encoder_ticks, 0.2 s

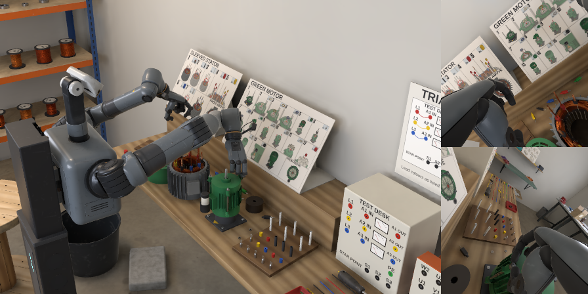R joints 107 26 -109 67 114 -105 165, 612 -106 184, -2 0 -100, -39 -92 0, 0, tips 16 34 108, 25 55 110, 6 45 64, -14 43 56. L joints 34 62 -12 128 53 -100 52, 546 260 289, 0 0 -100, -99 -11 0, 28, tips 17 -16 108, 27 -78 109, 6 -44 75, -13 -40 66. Torso joints 610. Base. Camera -403 -1595 1292, 46 74 -48, 85 -53 0
3268,2338,811,2807,3345,852,3922,0,16,34,108,25,55,110,6,45,64,-14,43,56,2439,2749,1908,3501,2650,906,2639,28,17,-16,108,27,-78,109,6,-44,75,-13,-40,66,610,0,0,2048

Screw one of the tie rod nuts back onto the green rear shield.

3267,2334,811,2801,3344,849,3919,4,16,31,108,25,58,110,6,45,63,-13,43,56,2439,2749,1909,3501,2650,906,2639,29,17,-16,108,27,-78,109,6,-44,74,-13,-41,66,610,0,0,2048
